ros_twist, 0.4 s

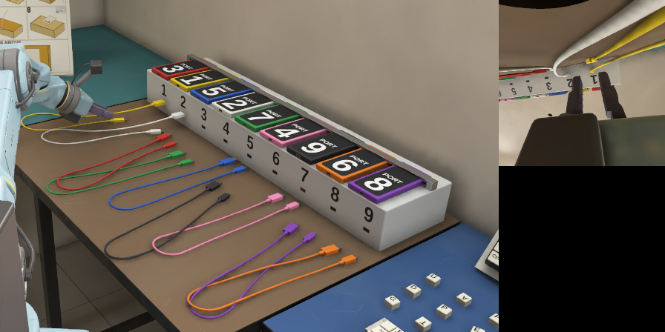R 840 -9 36, 47 -71 -53, 83 55 0, 23. Base. Camera -579 -297 679, 88 -3 -47, 0 -100 6

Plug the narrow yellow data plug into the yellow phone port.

twist: {linear: {x: 0.032, y: -0.015, z: -0.041}, angular: {x: 0.00, y: 0.00, z: 0.00}}
gripper: {position: 0.023}
cmd_vel: {linear: {x: 0.000, y: 0.000}, angular: {z: 0.000}}
